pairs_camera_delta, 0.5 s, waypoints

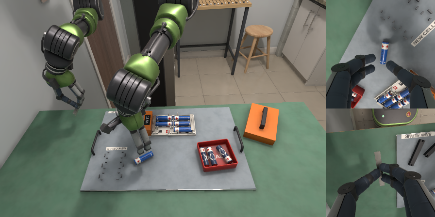R -319 -20 704, 15 71 69, 99 -10 -12, 0, tips 0 -8 145, 12 6 146, -12 7 146. L -71 111 588, 16 80 58, -50 -44 75, 20, tips 0 19 146, 12 -18 146, -12 -18 146. Base. Camera 574, -6 -71 -70

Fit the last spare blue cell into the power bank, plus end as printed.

R: position x=+2 y=+15 z=+15 rotation rx=-0.2 ry=-0.2 rz=+0.2 thumb thumb_x=+0 thumb_y=+6 thumb_z=-2 index index_x=+0 index_y=-5 index_z=-2 middle middle_x=+0 middle_y=-6 middle_z=-2 | L: position x=+1 y=+15 z=+14 rotation rx=-0.2 ry=+0.7 rz=+0.4 grip=-1 thumb thumb_x=+0 thumb_y=+0 thumb_z=+0 index index_x=+0 index_y=+1 index_z=+0 middle middle_x=+0 middle_y=+0 middle_z=+0 | base forward=+0 left=+0 turn_left=+0.0
